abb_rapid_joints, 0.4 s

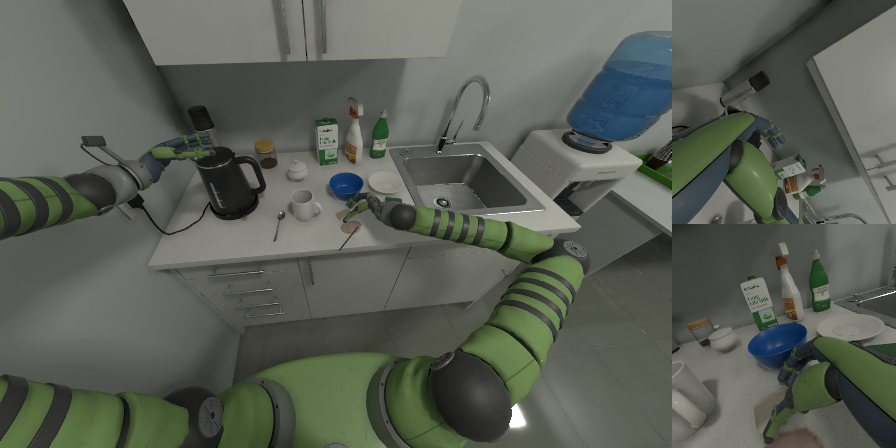R joints -120 -70 -99 129 -137 51 121, 630 -119 17, 28 67 -68, 94 -34 5, 59, tips 15 4 145, 23 78 144, 7 78 143. L joints 15 -2 -1 121 97 40 -35, 605 257 325, 40 -91 -4, -89 -40 20, 118, tips 15 27 141, 23 -110 144, 6 -110 144. Torso joints 419. Camera 50 -9 620, 66 -7 -75, -11 -99 0
T_ROB_R: MoveAbsJ [-119.6,-69.5,-99.0,129.2,-137.3,51.0,121.0], vmax, fine, tool0;
T_ROB_R: g_MoveTo 59.5;
T_ROB_R: Set_thumb [15.2,3.7,145.4];
T_ROB_R: Set_index [23.1,78.5,143.7];
T_ROB_R: Set_middle [6.8,77.8,143.2];
T_ROB_L: MoveAbsJ [15.4,-2.1,-0.9,121.3,97.2,39.5,-34.9], vmax, fine, tool0;
T_ROB_L: g_MoveTo 118.1;
T_ROB_L: Set_thumb [15.1,27.5,140.9];
T_ROB_L: Set_index [23.2,-110.2,143.8];
T_ROB_L: Set_middle [6.1,-110.3,143.7];
Set_torso [418.7];

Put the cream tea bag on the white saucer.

T_ROB_R: MoveAbsJ [-121.3,-71.4,-97.1,132.7,-142.3,62.0,130.4], vmax, fine, tool0;
T_ROB_R: g_MoveTo 78.8;
T_ROB_R: Set_thumb [15.1,-5.6,143.9];
T_ROB_R: Set_index [23.1,86.6,143.7];
T_ROB_R: Set_middle [5.9,89.7,143.6];
T_ROB_L: MoveAbsJ [15.4,-2.1,-0.9,121.3,97.1,39.5,-34.7], vmax, fine, tool0;
